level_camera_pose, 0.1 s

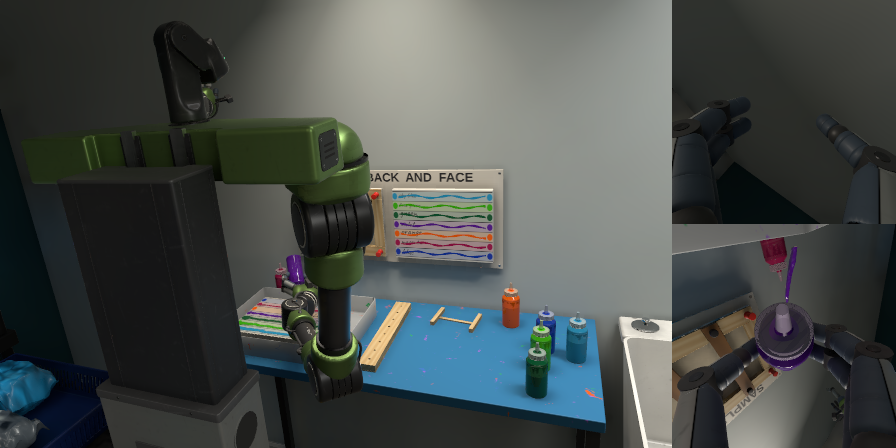R -186 641 1488, -34 -8 94, -93 -14 -35, 39, tips 0 -28 144, 12 28 146, -12 28 146. L -405 30 1725, 4 -53 85, 2 85 53, 65, tips 0 41 145, 12 -41 146, -12 -41 146. Base. Camera 805, -3 30 95, 100 10 0
R454660622466492594407486465039t500500500i500500500m500500500 L399508681504447585502585553065t500500500i500500500m500500500 B500500500

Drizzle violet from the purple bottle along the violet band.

R464660617466491594407486465024t500524491i500479494m500478494 L399508681504447585502585553066m500499500
